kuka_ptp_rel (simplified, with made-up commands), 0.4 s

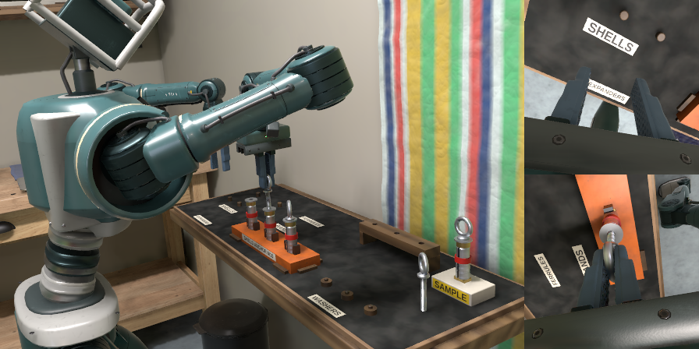R joints 112 23 -100 110 -72 81 -5, 373 -32 171, 1 2 -100, -100 1 -1, 8. L joints 105 67 -100 115 -83 91 -118, 405 297 144, 1 0 -100, 25 -97 1, 42. Torso joints 382. Base. Camera -151 -1025 484, 44 86 -25, 88 -48 -8

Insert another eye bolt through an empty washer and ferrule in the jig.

R: PTP_REL {A1 -2.31, A2 -0.29, A3 -1.86, A4 0.77, A5 -3.02, A6 -2.19, A7 0.86}
R: GRIP(6.9)
